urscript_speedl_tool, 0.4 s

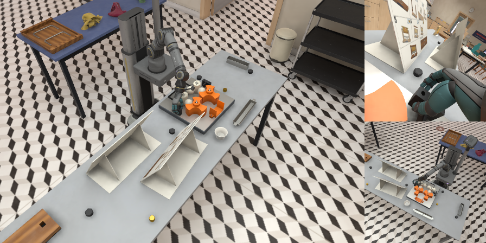R -12 1252 1199, 20 97 -16, -64 1 -77, 34, tips 13 16 105, 20 63 106, 6 62 105. Base. Camera 1334, 0 75 66, 100 -1 0

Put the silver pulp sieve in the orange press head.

speedl(in_tool([0.025, -0.005, -0.094, 0.00, 0.00, 0.00]), a=5)
rq_move(72)
set_thumb([0.000, -0.032, 0.000])
set_index([0.000, 0.031, 0.000])
set_middle([-0.001, 0.034, 0.000])
set_base([0.000, 0.000, 0.000])
